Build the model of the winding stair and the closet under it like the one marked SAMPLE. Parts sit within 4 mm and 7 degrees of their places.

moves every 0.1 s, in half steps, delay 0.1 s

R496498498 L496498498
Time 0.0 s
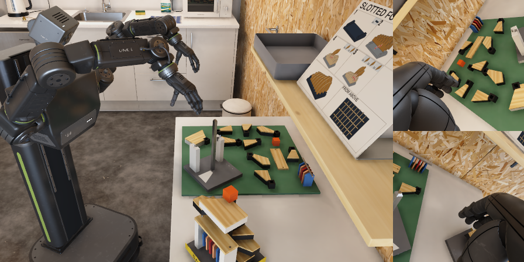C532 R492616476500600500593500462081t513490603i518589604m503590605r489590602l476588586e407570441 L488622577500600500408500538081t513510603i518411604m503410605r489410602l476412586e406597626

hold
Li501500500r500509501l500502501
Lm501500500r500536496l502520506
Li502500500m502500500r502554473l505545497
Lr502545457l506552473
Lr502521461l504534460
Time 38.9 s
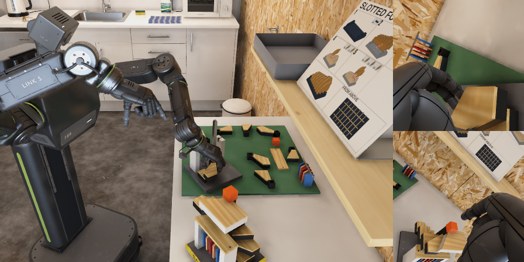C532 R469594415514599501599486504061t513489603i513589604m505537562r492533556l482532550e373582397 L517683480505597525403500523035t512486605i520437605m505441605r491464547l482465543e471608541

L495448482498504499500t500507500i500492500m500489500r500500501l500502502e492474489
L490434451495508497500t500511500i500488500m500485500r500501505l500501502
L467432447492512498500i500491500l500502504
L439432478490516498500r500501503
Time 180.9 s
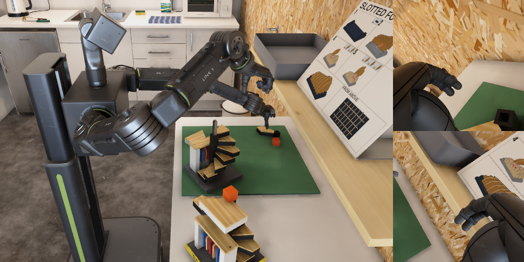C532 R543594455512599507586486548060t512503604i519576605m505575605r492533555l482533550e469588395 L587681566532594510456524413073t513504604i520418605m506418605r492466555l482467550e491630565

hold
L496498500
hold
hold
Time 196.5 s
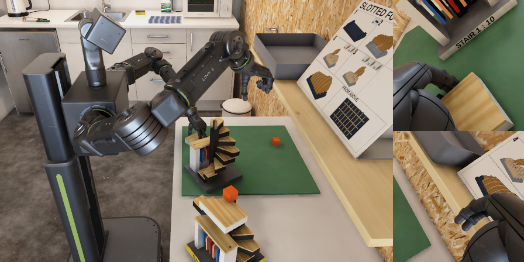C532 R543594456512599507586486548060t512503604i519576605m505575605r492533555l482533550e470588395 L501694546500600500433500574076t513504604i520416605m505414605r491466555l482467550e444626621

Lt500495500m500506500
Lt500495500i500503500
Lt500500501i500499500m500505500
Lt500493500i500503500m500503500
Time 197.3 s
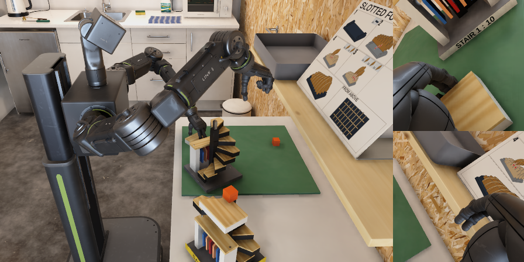C532 R543594456512599507586486548060t512503604i519576605m505575605r492533555l482533550e470588395 L501694546500600500433500574065t513498605i520420605m505420605r491466554l482467549e444626621

Li499517500r500500498l501500498
Lr500500498
Lr500500498l500500498
hold
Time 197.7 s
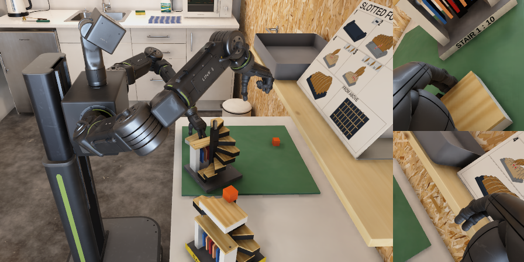C532 R543594456512599507586486548060t512503604i519576605m505575605r492533555l482533550e470588395 L501694546500600500433500574064t513497605i520420605m505420605r491467552l483467546e444626621

Lt501468495r500500498l500500498
hold
hold
Lr500499498l500499499
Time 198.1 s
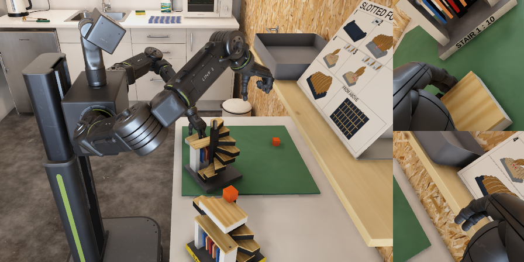C532 R543594456512599507586486548060t512503604i519576605m505575605r492533555l482533550e470588395 L501694546500600500433500574064t513497605i520420605m505420605r492467550l482467544e444626621

hold
L498492499
L498474499
L498448499
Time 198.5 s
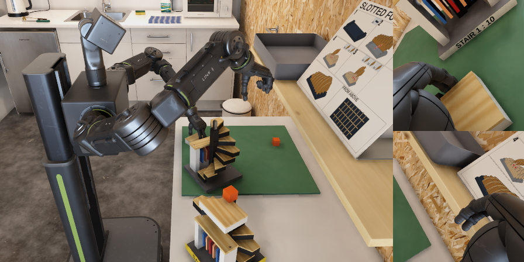C532 R543594456512599507586486548060t512503604i519576605m505575605r492533555l482533550e470588395 L501694546500600500433500574064t512497605i520420605m505420605r492466548l482466544e444626621

L498416499500502500500
L498388499500504500500
L498370499500506500500e482456505
L498360499500508500500
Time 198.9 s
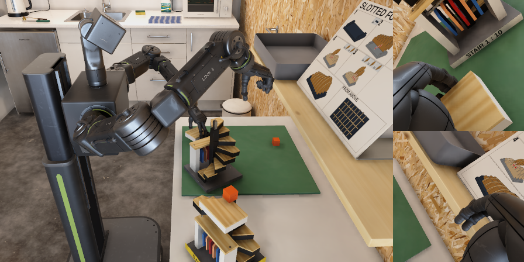C532 R543594456512599507586486548060t512503604i519576605m505575605r492533555l482533550e470588395 L501683546500600500433500575064t512497605i520420605m505420605r492466548l482466543e442623622

L499356497500508500500
L499358488500510500500
L500362471500510500500
L503374446500510500500e547440469
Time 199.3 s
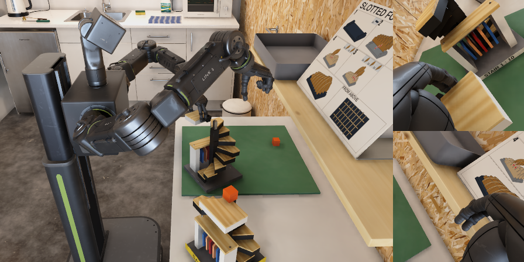C532 R543594456512599507586486548060t512503604i519576605m505575605r492533555l482533550e470588395 L501661546500600500436500577064t512497605i520420605m505420605r492466548l482466543e440616622

L506394417500510500500e568430454
L508416393500510500500
L507434375500508500500
L508442369500508500500
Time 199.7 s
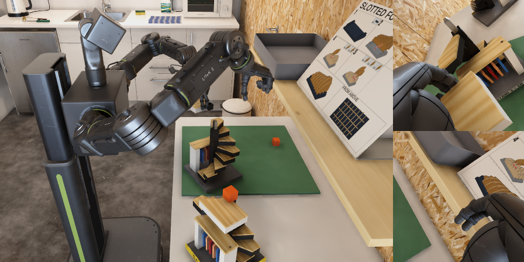C532 R543594456512599507586486548060t512503604i519576605m505575605r492533555l482533550e470588395 L502643535500600500441500581064t512497605i520420605m505420605r492466548l482466543e449606616

L508448365500508500500e589436404
L508450365498508499500e579438398
L509450367498508499500e569442393
L507460380498508499500e558456399
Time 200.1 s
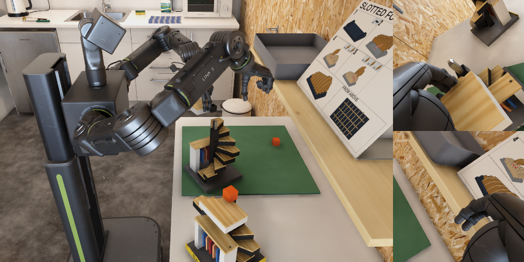C532 R543594456512599507586486548060t512503604i519576605m505575605r492533555l482533550e470588395 L505634514500600501445499583064t512497605i520420605m505420605r492466548l482466543e464595602

L505480408
L503500442498504499500
L502506472
hold
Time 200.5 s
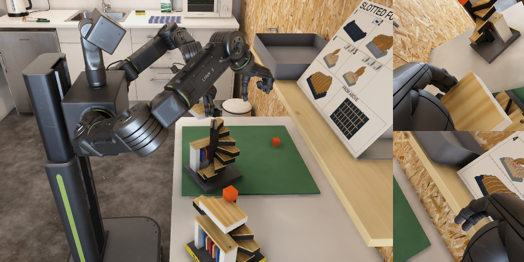C532 R543594455512599507586486548060t512503604i519576605m505575605r492533555l482533550e470588395 L506629497500600501448499585064t512497605i520420605m505420605r492466548l482466543e472589588

hold
L497500501
hold
hold
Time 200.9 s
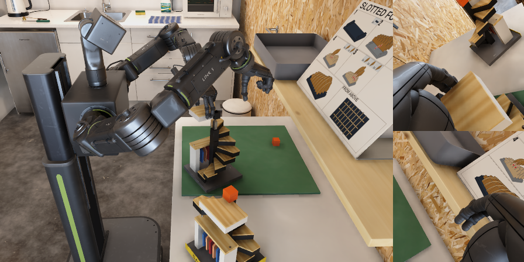C532 R543594456512599507586486548060t512503604i519576605m505575605r492533555l482533550e470588395 L506630495500600500448500586064t512497605i520420605m505420605r492466548l482466543e473589587

hold
hold
Lt503469496i499517501r500499499l500499499
L496502503501500498500
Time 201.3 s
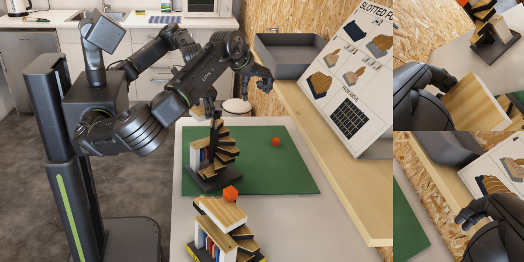C532 R543594455512599507586486548060t512503604i519576605m505575605r492533555l482533550e470588395 L506630495500600500448500586064t512497605i520420605m505420605r492466548l482466543e473589587

L496508503504500497500
L496514505
L496518503
L496520503
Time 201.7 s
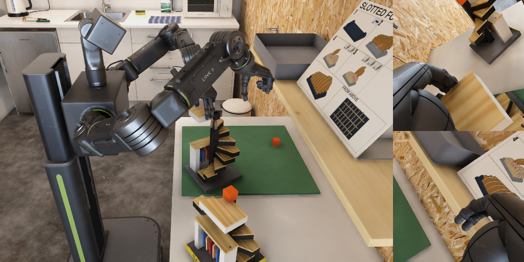C532 R543594455512599507586486548060t512503604i519576605m505575605r492533555l482533550e470588395 L506631496501600502448499586064t513497605i520420606m505420605r492465547l482465543e473589587

L497520501
L497516501
L497510501
hold
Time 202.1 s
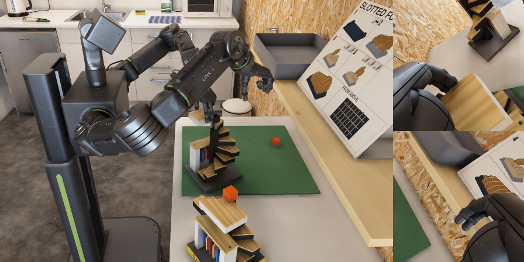C532 R543594455512599507586486548060t512503604i519576605m505575605r492533555l482533550e470588395 L506635496501600502448499586064t513497605i520420606m505420605r492465547l482465543e474591587

hold
hold
hold
L497514501500502500500
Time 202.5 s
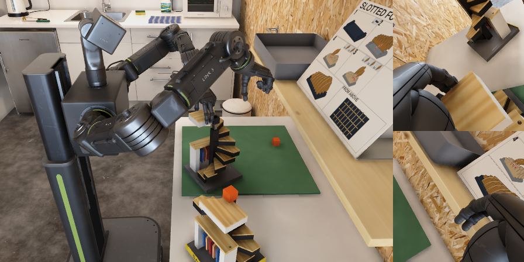C532 R543594455512599507586486548060t512503604i519576605m505575605r492533555l482533550e470588395 L506636496501600502448499586064t513497605i520420606m505420605r492465547l482465543e474591587

L497528501499502502500
L497536501497502501500
L499532502498502499500
L497520501t501468495m499516498r500499500
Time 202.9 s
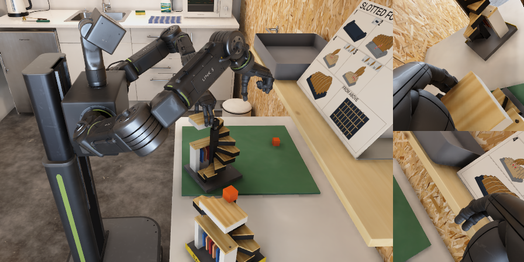C532 R543594455512599507586486548060t512503604i519576605m505575605r492533555l482533550e470588395 L506639496500600502449499586064t513497605i520420606m505420605r492465547l482465543e475593588

L497510501e500500500
hold
L497500501
hold
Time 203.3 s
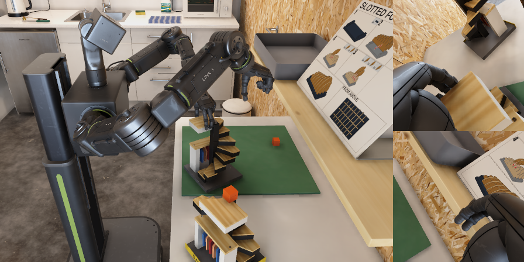C532 R543594455512599507586486548060t512503604i519576605m505575605r492533555l482533550e470588395 L506642496501600501450500586064t513497605i520420606m505420605r492464547l482465543e475593588

hold
hold
hold
hold
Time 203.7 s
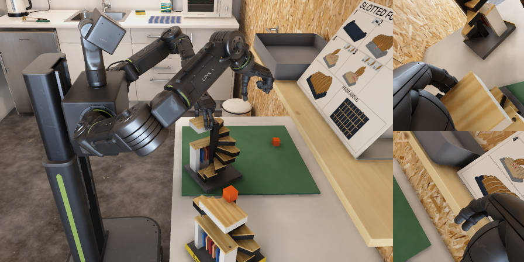C532 R543594455512599507586486548060t512503604i519576605m505575605r492533555l482533550e470588395 L506642496501600501450500586064t513497605i520420606m505420605r492464547l482465543e475593588

L497500501t500478498i500512501m500511499
Lt500493500i500503500m500503500
Lt500501500i500499500m500499500
L499496502t500501500i500498500m500499500
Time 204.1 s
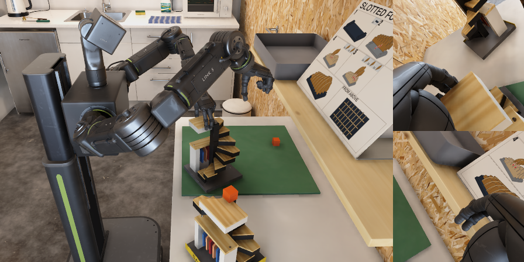C532 R543594455512599507586486548060t512503604i519576605m505575605r492533555l482533550e470588395 L506642496501600501450500586065t513498604i520420606m505420605r492464547l482465543e475593588

L497480501t500501500i500498500m500498500
L499456502500498500500t500501500i500498500m500498500
L499422502498490499500t500507500i500496500m500495500r500500501l500500501
L504402506496482498500m500496500r500500503l500501503e477458498
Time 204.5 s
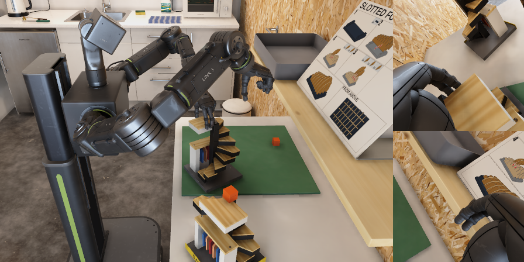C532 R543594455512599507586486548060t512503604i519576605m505575605r492533555l482533550e470588395 L506640496501600501449500586070t513500604i520417605m505418605r492464547l482465543e474593588

L530418521495472496500t500504500i500499500m500499500r500501503l501502505
L558458536494466495500i500502500r500502505l500501503
L586504551494464495500r500501503
L603536559494464495500r500500503l500500501
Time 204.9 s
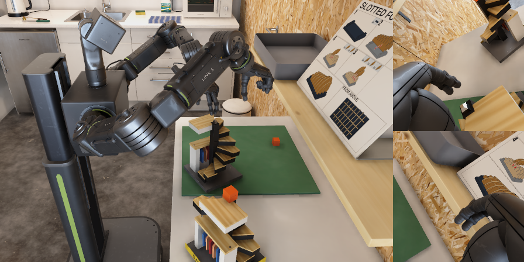C532 R543594455512599507586486548060t512503604i519576605m505575605r492533555l482533550e470588395 L510627498502600499439502579078t513506604i520415606m505415605r492465551l482467547e471587588

L608554561495466496500r500500502e508532515
L610560562495466496500e513534510
L608562561496468494500r500500502l500500501e515534505
L608562561496468494500l500500501e519536502
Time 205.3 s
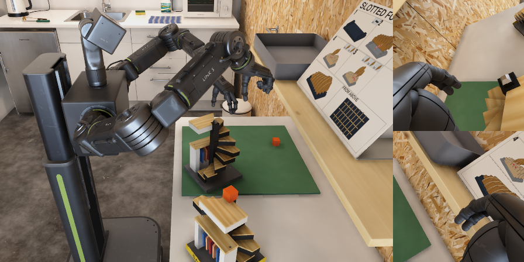C532 R544594456512599507586486548060t512503604i519576605m505575605r492533555l482533550e470588395 L527634508505600496425506566078t513506605i520416605m505415605r492466554l482467548e472592591

L608564561496468494500r500500501l501500502e521538497
L610564562496466494500e524538491
L608564561497466492500l500500501e526540486
L608562561497466492500e529540480
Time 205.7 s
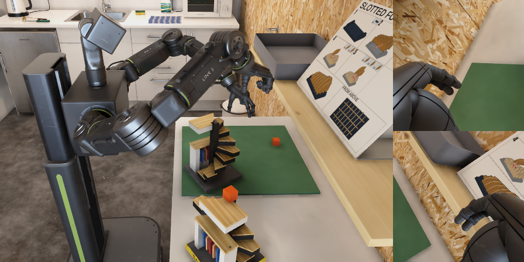C532 R543594456512599507586486548060t512503604i519576605m505575605r492533555l482533550e470588395 L545644518508600495414509551078t513506605i520416605m505415605r492466555l482467549e475598591

L608562561497468492500e532544475
L610562562497468492500e532544469
L608564561497468492500
L608564561500466491500
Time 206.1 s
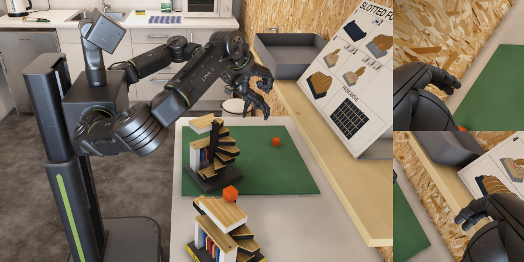C532 R543594456512599507586486548060t512503604i519576605m505575605r492533555l482533550e470588395 L563654528512599495407513534078t513506605i520416605m505415605r492466555l482467550e480604588

L609564560500466491500
L607566559500466491500
L599572553500466491500
L585580546500466491500
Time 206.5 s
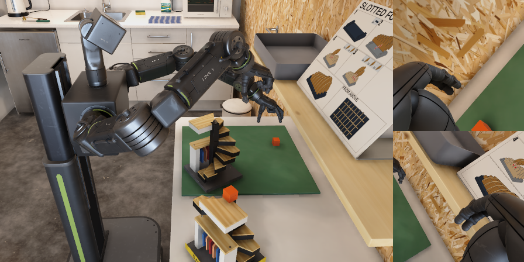C532 R543594456512599507586486548060t512503604i519576605m505575605r492533555l482533550e470588395 L581664538516599497403516516078t513506605i520416605m505415605r492466555l482467550e486613580

L555580530500472491500
L528570515501478494500e516546450
L507546503
L499524502
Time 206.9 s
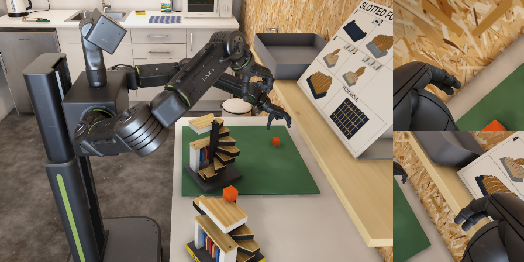C532 R544594455512599507586486548060t512503604i519576605m505575605r492533555l482533550e469588395 L592677545520598499402520500078t513506605i520416605m505415605r492466555l482467550e490624570

hold
hold
hold
hold
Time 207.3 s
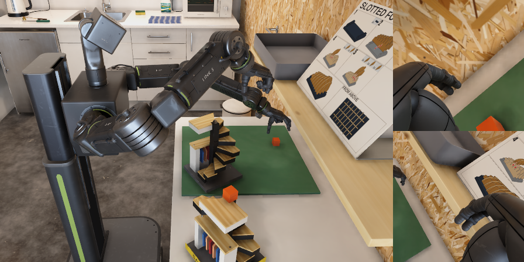C532 R543594455512599507586486548060t512503604i519576605m505575605r492533555l482533550e469588395 L593680545521598500402521497078t513506605i520416605m505415605r492466555l482467550e491625568

hold
hold
L494498499
hold
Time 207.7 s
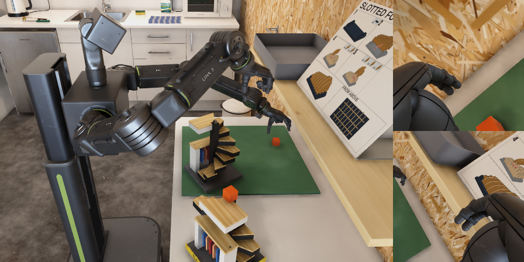C532 R543594455512599507586486548060t512503604i519576605m505575605r492533555l482533550e469588395 L593680545521598500402521497078t513506605i520416605m505415605r492466555l482467550e491625568

hold
hold
hold
L497518501t500495500i500505500m500505500
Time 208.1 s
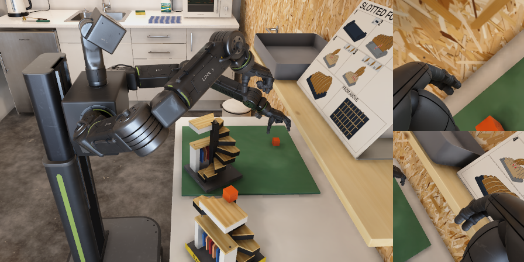C532 R543594455512599507586486548060t512503604i519576605m505575605r492533555l482533550e469588395 L592680545521598500402521497078t513506605i520416605m505415605r492466555l482467550e491624569

L496538503501498498500
L495558502i500505500m500505500
L495564502t500496500i500505500m500505500
L496560500500498500500t500496500i500505500m500505500
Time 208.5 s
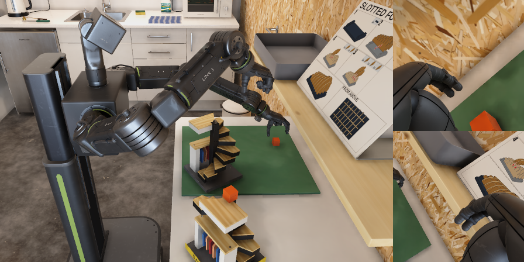C532 R543594455512599507586486548060t512503604i519576605m505575605r492533555l482533550e469588395 L592685545521598501402521497068t513501605i520421605m505420605r492466555l482467550e491627568

L497550501t500496500i500505500m500505500
L497530501t500496500i500505500m500505500
Lt500496500i500505500m500505500
L496502500t500496500i500505500m500505500
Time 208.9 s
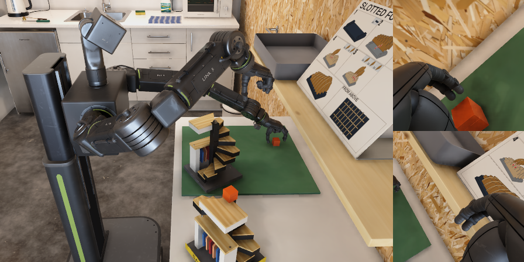C532 R543594455512599507586486548060t512503604i519576605m505575605r492533555l482533550e469588395 L592694545521598501402521496058t513497605i520427605m505426605r492466555l482467550e491633565

Lt500496500i500505500m501505500
Lt500496500i500505500m501505500
Lt500496500i500505500m500505500
Lt500496500i500505500m500505500
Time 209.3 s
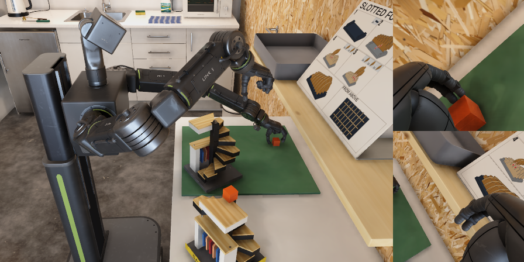C532 R543594455512599507586486548060t512503604i519576605m505575605r492533555l482533550e469588395 L592694545521598501402521496047t513492605i520433605m506432605r492466555l482467550e491634565

Lt500496500i500505500m500505500
Lt500496500i500505500m500505500
Lt500496500i500505500m500505500
Lt500495500i500505500m500505500
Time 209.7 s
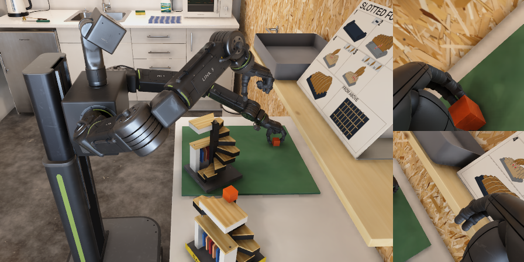C532 R543594455512599507586486548060t512503604i519576605m505575605r492533555l482533550e469588395 L592694545521598501402521496036t513488605i520439605m505438605r492466555l482467550e491634565

Lt500495500i500505500m500505500
Lt500495500i500505500m500505500
Lt500498500i500506500m500505500
Lt500496499i500502499m500502499
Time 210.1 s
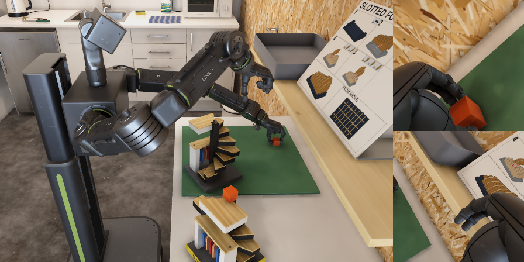C532 R543594455512599507586486548060t512503604i519576605m505575605r492533555l482533550e469588395 L592694545521598501402521496027t513483605i520444606m505444606r492466555l482467550e491634565

Lt501487497i499505498m500504498r500500499l501500499
Lt502478494i498508497m499507496r500500497l501500498
Lt502477494i498510497m499509496
Li498511497m499510496l500500498
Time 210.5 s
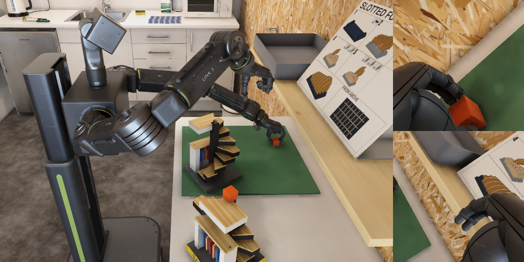C532 R543594455512599507586486548060t512503604i519576605m505575605r492533555l482533550e469588395 L592694545521598501402521496024t513482604i520446605m505445605r492466554l482467549e491634565

Lr500500498l500500498
Lr500500498
Lr500500498l500500498
hold
